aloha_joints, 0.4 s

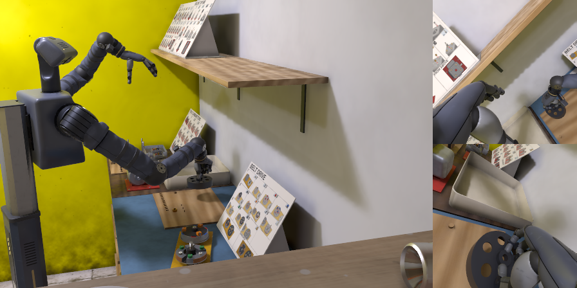R joints 46 16 -38 68 49 -64 -19, 659 -92 900, 1 0 -100, 72 69 1, 12, tips 17 27 107, 18 64 109, 6 44 63, -10 41 57, -22 41 51. L joints 110 36 -60 113 80 -92 48, 470 71 1373, 25 -6 -97, -85 46 -24, 96, tips 15 12 123, 21 -106 124, 4 -106 125, -13 -107 122, -28 -104 102. Torso joints 769. Camera -461 -1789 1609, 56 79 -26, 81 -58 -1
[1.924, 0.637, -1.042, 1.966, 1.399, -1.604, 0.836, 1.00, 0.015, 0.012, 0.123, 0.021, -0.106, 0.124, 0.004, -0.106, 0.125, -0.013, -0.107, 0.122, -0.028, -0.104, 0.102, 0.803, 0.284, -0.668, 1.191, 0.848, -1.110, -0.324, 0.13, 0.017, 0.027, 0.107, 0.018, 0.064, 0.109, 0.006, 0.044, 0.063, -0.010, 0.041, 0.057, -0.022, 0.041, 0.051, 0.769]

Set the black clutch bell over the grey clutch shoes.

[1.925, 0.638, -1.042, 1.970, 1.399, -1.606, 0.838, 1.00, 0.015, 0.012, 0.123, 0.021, -0.106, 0.124, 0.004, -0.106, 0.125, -0.013, -0.107, 0.122, -0.028, -0.104, 0.102, 0.652, 0.552, -0.545, 1.510, 0.983, -1.199, -0.318, 0.00, 0.018, 0.038, 0.102, 0.020, 0.051, 0.102, 0.006, 0.045, 0.063, -0.010, 0.044, 0.055, -0.021, 0.041, 0.051, 0.769]
